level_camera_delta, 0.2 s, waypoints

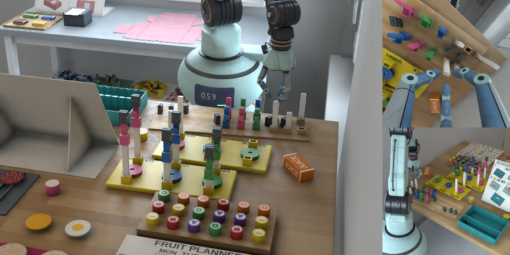R 267 727 1618, 0 100 0, 99 0 -13, 30, tips 0 -23 147, 20 11 146, -20 12 147. Base. Camera 862, 1 46 89, 100 -1 0

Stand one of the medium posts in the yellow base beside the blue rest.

R500515500500500500499i500500500m500500500 B500500500
